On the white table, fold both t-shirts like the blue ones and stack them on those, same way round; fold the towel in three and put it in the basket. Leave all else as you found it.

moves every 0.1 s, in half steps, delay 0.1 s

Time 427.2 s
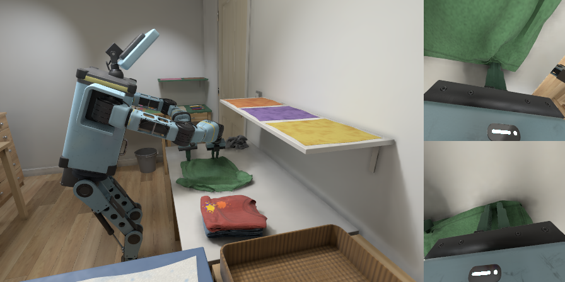C520 R502657599496595530598498519009e465590518 L463657589502600504403503476000e426585654

hold
R501504498
R501504498499500502495
R502506501
hold
R500504500
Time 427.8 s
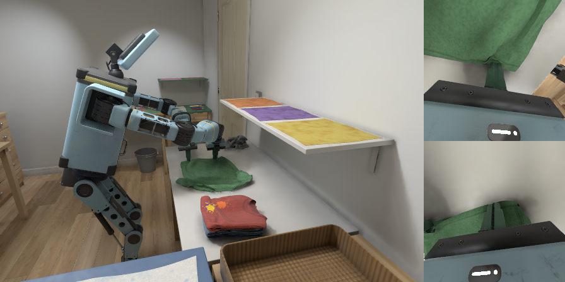C520 R502657599495595530598499519003e465590518 L463657589502600504403503476000e426585654

hold
hold
hold
hold
hold
R500506500
hold
R500504500500500500490
hold
R500506500
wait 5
R500504500
hold
hold
R503490500
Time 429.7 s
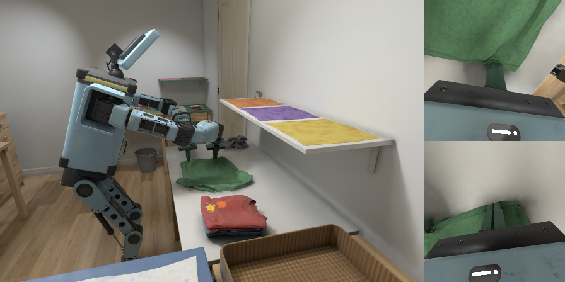C520 R502657599496595530598498519002e465590518 L463657589502600504403503476000e426585654

R504476498
R507464498 L499510502
R507462498502502501500
R506464499
R504470498 L499512502
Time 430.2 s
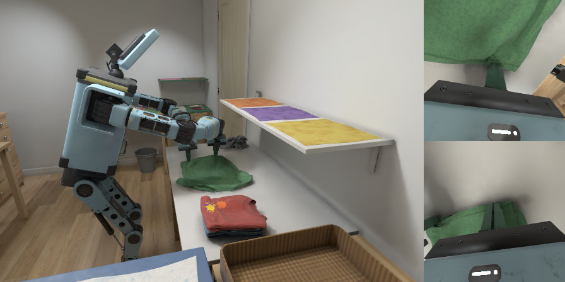C520 R503648599495595530598499518002e467586516 L463657589502600504403503476000e427585654

R503480500
hold
hold
hold
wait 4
R503498500500500500509
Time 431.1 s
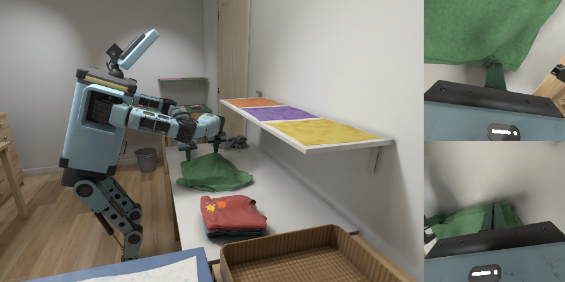C520 R504645599495595530598499519002e467585515 L463657589502600504403503476000e426585654

R503492500
R503488500
R503488500
R503488500
R504486501
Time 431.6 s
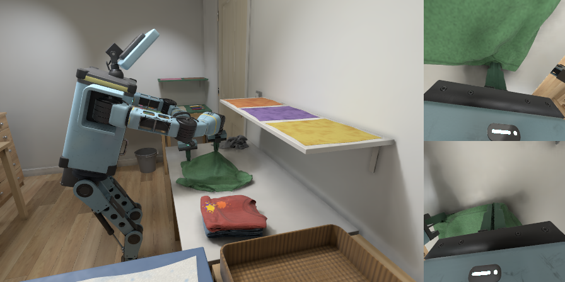C520 R504642598495595530598499519003e468584515 L463657589502600504403503476000e426585654

R503486502
R502486501
R503486500
R504486501501500498500
R504486501
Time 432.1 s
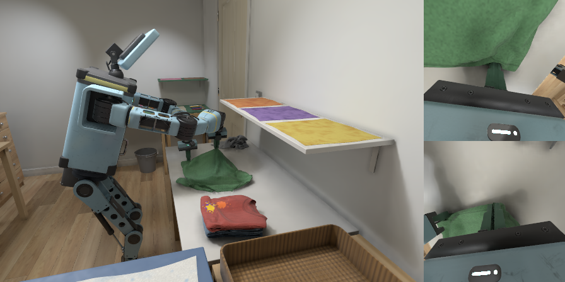C520 R504638599496595531598498519003e469582514 L463657589502600504403503476000e426585654

R503486500
R503486500
R504488501
R504488501 L499512502
R503490502
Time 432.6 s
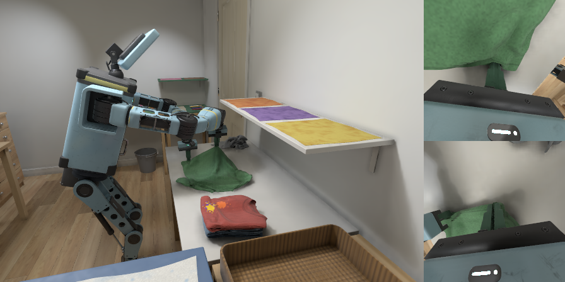C520 R505635598496595531598498519003e469580514 L463657589502600504403503476000e426585654

R502494501
hold
hold
R504500501
hold
hold
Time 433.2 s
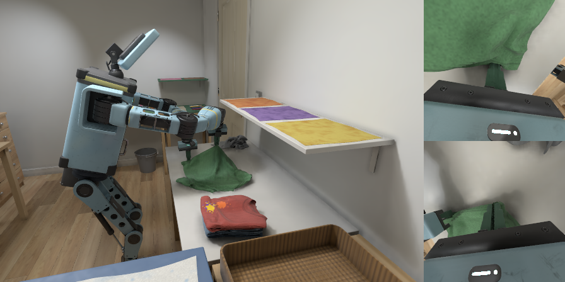C520 R505634599496595531598498519003e469580514 L463657589502600504403503476000e427585654

hold
R504498501
R504496501
R507494501
R509492502
R509492502
